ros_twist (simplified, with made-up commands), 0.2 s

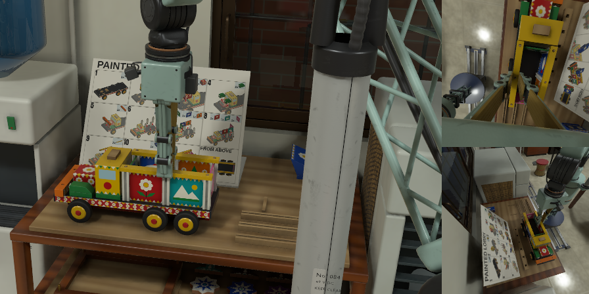R 624 521 166, 0 0 -100, 100 0 0, 17. Camera -606 243 756, 91 12 -40, 15 -99 4

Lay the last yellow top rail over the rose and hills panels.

twist: {linear: {x: -0.001, y: -0.001, z: -0.002}, angular: {x: 0.00, y: 0.01, z: -0.04}}
gripper: {position: 0.033}
